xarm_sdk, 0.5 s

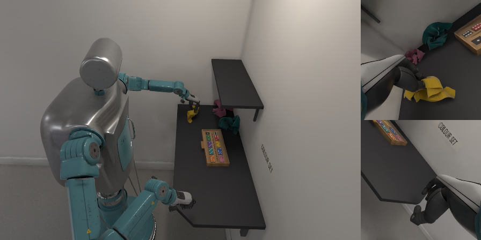R 402 -216 73, 0 0 -100, 97 25 0, 23, tips 16 21 106, 16 73 108, 6 44 74. L 476 527 67, 4 2 -100, -94 -33 -4, 0, tips 10 -39 124, 21 -48 125, 4 -52 126. Base. Camera 384 -734 961, 0 79 -61, 100 2 3
right.set_servo_cartesian([401.9, -216.3, 72.9, -179.8, -0.1, 104.8])
right.set_gripper_position(200)
right.move_thumb(16.2, 20.7, 106.2)
right.move_index(16.4, 73.2, 107.8)
right.move_middle(6.4, 43.5, 74.2)
left.set_servo_cartesian([476.4, 527.3, 67.2, -177.4, 0.0, -71.0])
left.set_gripper_position(0)
left.move_thumb(10.5, -38.5, 124.4)
left.move_index(21.4, -47.6, 124.8)
left.move_middle(4.1, -51.7, 125.6)
base.move(0.0, 0.0, 0.0)

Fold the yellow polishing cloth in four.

right.set_servo_cartesian([401.8, -216.3, 72.8, -179.7, -0.1, 104.8])
right.set_gripper_position(202)
right.move_thumb(16.1, 20.5, 106.2)
right.move_index(15.9, 73.2, 107.7)
right.move_middle(6.4, 43.5, 74.3)
left.set_servo_cartesian([476.3, 519.1, 119.9, -173.8, -0.1, -70.5])
left.move_thumb(20.7, -81.2, 100.1)
left.move_index(17.5, -21.5, 108.9)
left.move_middle(5.3, -35.5, 116.5)
base.move(0.0, -0.2, 0.0)
